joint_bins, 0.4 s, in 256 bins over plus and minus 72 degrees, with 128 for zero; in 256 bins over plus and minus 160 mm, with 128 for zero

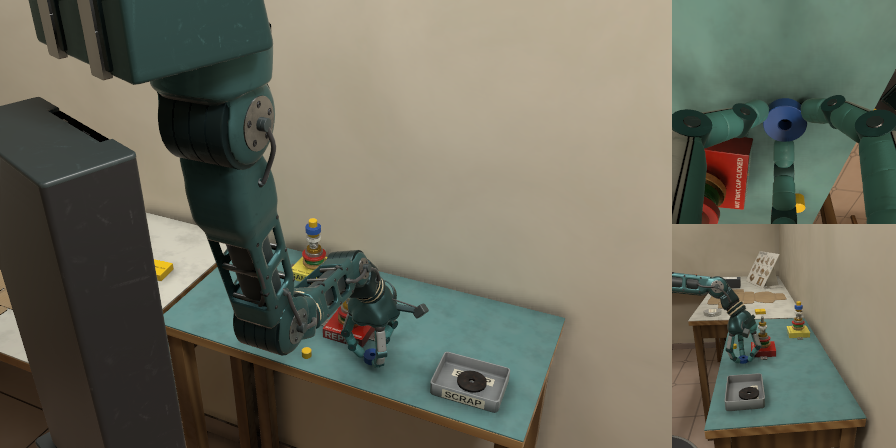R joints -21 7 75 -18 -45 -152, 459 122 23, 0 1 -100, -100 -2 0, 31, tips 0 -23 152, 21 12 152, -20 12 152. Torso joints 825. Base. Camera -330 -638 949, 59 64 -50, 73 -68 -2

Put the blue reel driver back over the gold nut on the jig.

120 132 148 120 99 140 27 128 128 128 128 128 128 128 128 128 128 128 128 128
